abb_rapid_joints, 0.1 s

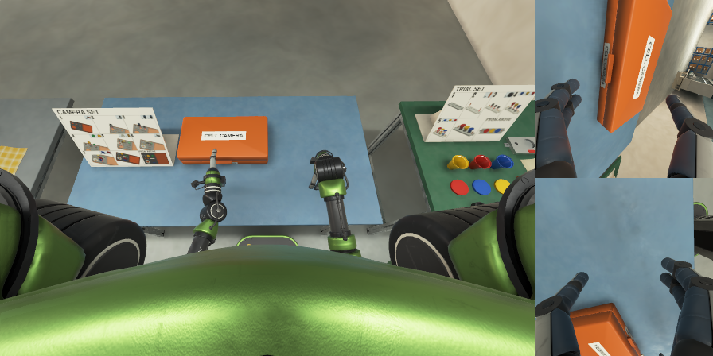R joints -8 -19 122 -16 -62 -156, 412 -203 167, 5 0 -100, -97 23 -5, 101, tips 0 -60 146, 12 59 147, -12 59 147. L joints -14 -33 109 -124 -24 -52, 442 208 170, 76 7 -64, 64 10 77, 120, tips 0 69 146, 12 -68 147, -12 -68 147. Torso joints 823. Base. Head 0 69. Camera 87 0 953, 36 0 -93, 0 -100 0
T_ROB_R: MoveAbsJ [-7.8,-19.3,121.8,-15.6,-62.5,-156.3], vmax, fine, tool0;
T_ROB_R: g_MoveTo 101.4;
T_ROB_R: Set_thumb [0.0,-59.6,146.1];
T_ROB_R: Set_index [11.5,58.8,146.7];
T_ROB_R: Set_middle [-11.5,59.0,147.0];
T_ROB_L: MoveAbsJ [-13.6,-33.0,108.8,-123.8,-24.5,-51.9], vmax, fine, tool0;
T_ROB_L: g_MoveTo 120.3;
T_ROB_L: Set_thumb [0.0,69.4,145.6];
T_ROB_L: Set_index [11.5,-68.1,146.9];
T_ROB_L: Set_middle [-11.5,-67.9,146.6];
Set_torso [823.4];
Set_base [0.0,0.0,0.0];
Set_head [0.0,68.7];

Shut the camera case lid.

Stop;
